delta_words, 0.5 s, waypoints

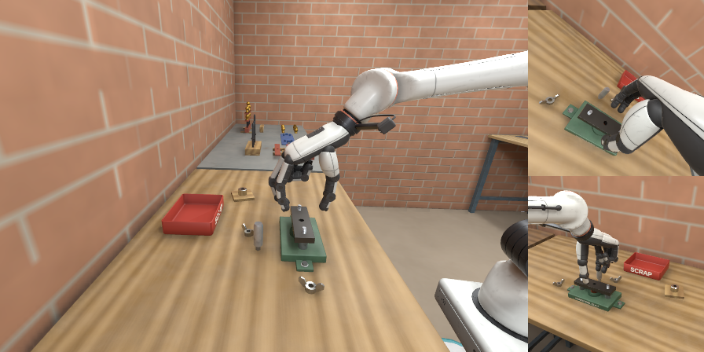R 99 268 549, -2 100 1, -100 -2 3, 70, tips 21 17 177, 33 109 178, 8 108 178, -14 57 93, -31 56 84. Base. Camera 1223, 1 35 94, 100 -2 0

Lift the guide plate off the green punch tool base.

R down 6 near 1 tipaway 0 close 10t500508500i500497500m500498500r500500500l501500501 B500500500
